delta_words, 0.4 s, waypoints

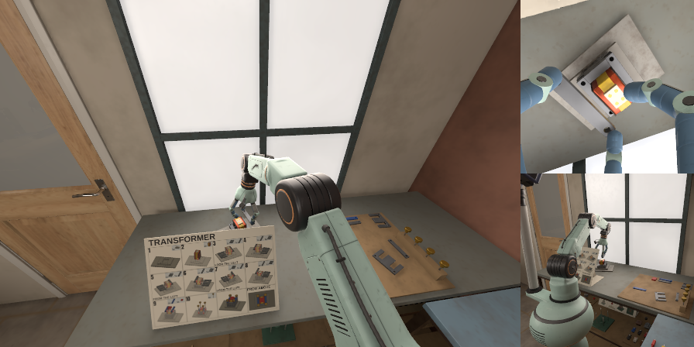R -78 566 551, -18 98 -11, -79 -8 61, 71, tips 0 -55 146, 23 13 143, -38 32 146. Base. Camera 734, 0 53 84, 100 0 0

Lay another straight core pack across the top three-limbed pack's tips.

R left 79 down 43 near 3 tipaway 1 cw 2 close 15t500514499i500500500m513483497 B500500500
